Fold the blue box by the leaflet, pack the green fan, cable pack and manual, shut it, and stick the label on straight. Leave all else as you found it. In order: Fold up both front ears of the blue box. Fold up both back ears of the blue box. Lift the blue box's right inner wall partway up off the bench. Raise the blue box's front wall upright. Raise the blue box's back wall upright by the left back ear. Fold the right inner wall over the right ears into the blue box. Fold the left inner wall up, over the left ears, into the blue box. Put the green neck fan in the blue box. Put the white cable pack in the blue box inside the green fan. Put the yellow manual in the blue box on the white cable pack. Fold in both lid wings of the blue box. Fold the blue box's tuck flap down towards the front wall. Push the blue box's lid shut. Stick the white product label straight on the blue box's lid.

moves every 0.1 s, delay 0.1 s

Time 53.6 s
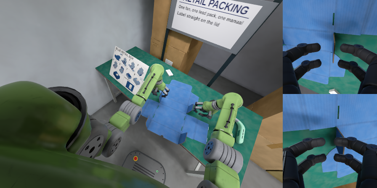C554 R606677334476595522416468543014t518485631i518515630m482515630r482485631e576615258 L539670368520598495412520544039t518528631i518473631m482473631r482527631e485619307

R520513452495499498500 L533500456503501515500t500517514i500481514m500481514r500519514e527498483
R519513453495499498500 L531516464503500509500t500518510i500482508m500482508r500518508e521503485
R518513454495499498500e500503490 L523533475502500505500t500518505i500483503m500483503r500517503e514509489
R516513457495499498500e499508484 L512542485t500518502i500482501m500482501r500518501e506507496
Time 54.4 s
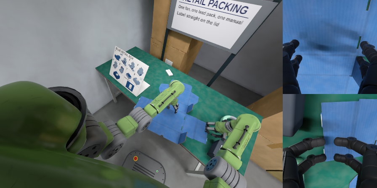C554 R620686301480597511413477544014t518485631i518515630m482515630r482485631e574621243 L553686351499600500411500545126t519571647i518428647m482428647r482572647e497621298

hold
R498499500499500500500
hold
hold
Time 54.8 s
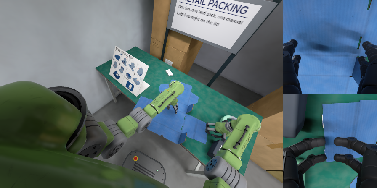C554 R620686301480597510413477544014t518485631i518515630m482515630r482485631e574621243 L553687351500600500411500545126t519574646i518426647m482426647r482574647e496622298

R499499499
hold
hold
L498499500
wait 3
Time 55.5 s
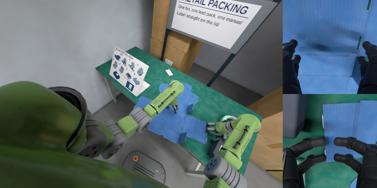C554 R620686301480597510413477544014t518485631i518515630m482515630r482485631e574621243 L553687351500600500411500545126t519574646i518426647m482426647r482574647e496622298

R499512500 L499510499
R499524500 L500520498
R499527500 L500522498
R499519501 L500516499
